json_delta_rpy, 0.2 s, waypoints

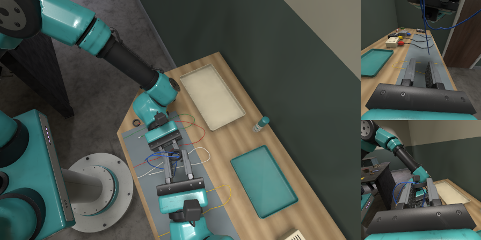R 555 -255 259, 29 95 10, 95 -30 9, 28. L 555 -233 126, -2 -100 -3, -99 3 -11, 25. Camera 528 -335 686, 16 34 -93, 89 -45 -1

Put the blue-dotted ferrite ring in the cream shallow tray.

{"right": {"grip": 0.00}, "left": {"position": {"x": -5.4, "y": 40.1, "z": 0.3}, "rotation": {"roll": 1.4, "pitch": 0.4, "yaw": 1.5}, "grip": 0.59}}
